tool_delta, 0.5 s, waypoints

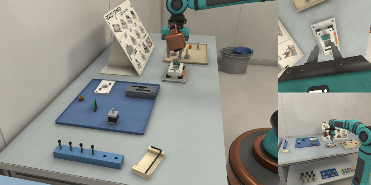R 149 405 1069, 0 100 0, 96 0 -29, 40. Camera 495, -1 48 87, 100 2 0

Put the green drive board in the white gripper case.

R339407491500500562522
